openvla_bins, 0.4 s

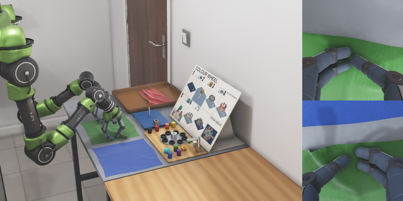R -179 169 2001, 1 92 40, -95 14 -29, 10, tips 0 -13 144, 12 13 145, -12 14 145. L -249 98 2171, 1 92 40, 92 -16 35, 0, tips 0 6 140, 12 -11 143, -12 -10 144. Base. Camera 972, -2 -92 -40

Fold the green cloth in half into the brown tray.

128 127 128 128 128 128 0 128 133 126 128 123 126 128 123 126 128 129 128 128 128 128 18 128 135 132 128 123 131 128 124 131 128 128 128
